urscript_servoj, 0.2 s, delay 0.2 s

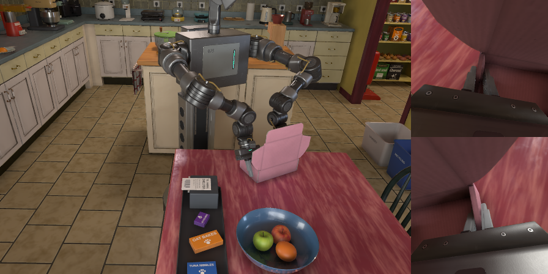R joints 83 9 -118 93 -59 -40 -5, 580 -86 26, 53 -2 -85, -4 -100 0, 9. L joints 87 12 -120 96 -61 -41 -10, 591 131 46, 57 8 -82, -4 -99 -12, 16. Torso joints 714. Base. Camera 1457 -845 832, -76 44 -48, 49 87 3
servoj([1.4540, 0.1488, -2.0527, 1.6189, -1.0260, -0.6976, -0.0902]) # right
rq_move(234) # right
servoj([1.5192, 0.2009, -2.1018, 1.6835, -1.0654, -0.7167, -0.1700]) # left
rq_move(217) # left
set_torso([0.714])
set_base([0.000, 0.000, 0.0000])

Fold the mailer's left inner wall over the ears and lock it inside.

servoj([1.4368, 0.1370, -2.0662, 1.6075, -1.0031, -0.7395, -0.0901]) # right
rq_move(255) # right
servoj([1.5178, 0.2739, -2.1088, 1.7119, -0.9277, -0.7043, -0.2453]) # left
rq_move(255) # left
